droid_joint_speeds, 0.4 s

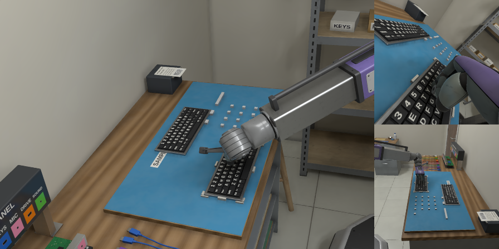R joints -20 73 214 -44 -98 124, 675 77 35, 2 -22 -97, -16 -96 22, 0, tips 22 45 80, 18 49 119, 6 36 87, -8 31 78, -19 32 71. Torso joints 706. Base. Camera 735 1167 872, 5 -84 -54, -100 -1 -8

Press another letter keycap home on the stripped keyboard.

[0.00, 0.06, -0.015, 0.00, -0.04, -0.04, 1.00, 0.000, 0.000, 0.000, 0.000, 0.000, 0.000, 0.000, 0.000, 0.000, 0.000, 0.000, 0.000, 0.000, 0.000, 0.000, -0.001, 0.000, 0.000, 0.000]
